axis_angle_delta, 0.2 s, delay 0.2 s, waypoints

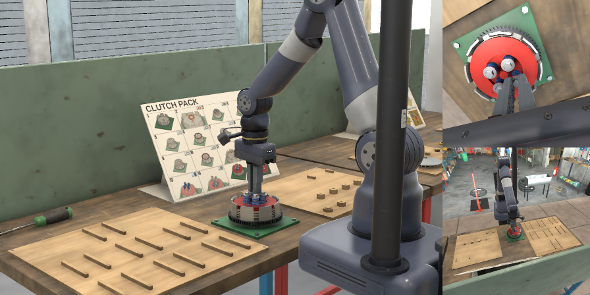R 425 61 949, 1 0 -100, 100 0 1, 9. Base. Camera -756 1048 1422, 78 -58 -23, -60 -80 -2

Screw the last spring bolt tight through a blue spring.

position: -0.1 0.0 -1.2; rotation: -0.03 0.12 -0.99 3.8; gripper: 0.0
base: 0.0 0.0 0.0
